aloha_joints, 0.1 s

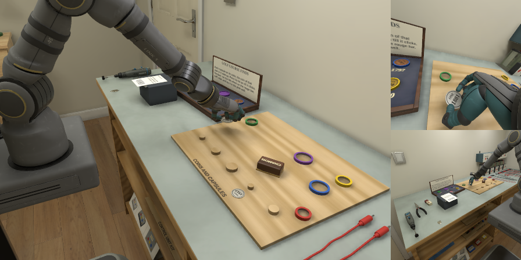R joints 26 28 17 112 43 -3 -15, 570 -56 41, 24 35 -90, 82 -57 0, 20, tips 14 16 91, 14 61 92, 5 37 57. Torso joints 529. Base. Camera 145 -716 456, 37 78 -50, 90 -43 0
[0.456, 0.488, 0.305, 1.957, 0.756, -0.057, -0.253, 0.25, 0.014, 0.016, 0.091, 0.014, 0.061, 0.092, 0.005, 0.037, 0.057, 0.529, 0.000, 0.000, 0.000]

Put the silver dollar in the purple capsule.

[-0.121, 0.542, -0.172, 1.840, 0.961, 0.016, -0.181, 0.20, 0.014, 0.018, 0.090, 0.015, 0.057, 0.090, 0.005, 0.037, 0.057, 0.529, 0.000, 0.000, 0.000]
